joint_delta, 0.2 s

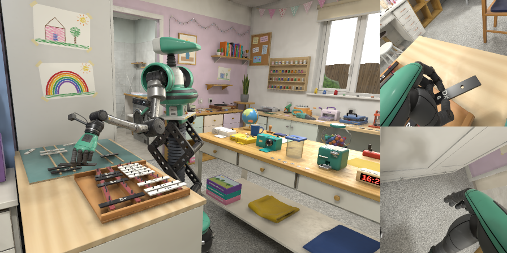R joints -15 8 0 138 0 -97 0, 316 -242 64, -24 -14 -96, 97 1 -24, 96, tips 15 -12 123, 21 106 124, 4 106 125, -13 107 122, -28 104 102. L joints -10 23 73 95 3 -77 48, 116 771 79, 22 8 -97, 35 -94 0, 8, tips 18 -30 107, 19 -62 108, 7 -45 63, -10 -42 56, -22 -42 51. Torso joints 322. Base. Camera -570 1511 442, 28 -94 -20, -96 -29 3

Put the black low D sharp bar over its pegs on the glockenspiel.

Rt500500500 L490506551471481507515492t500493496i501509495m500501500r500500500l500500500 B500500500
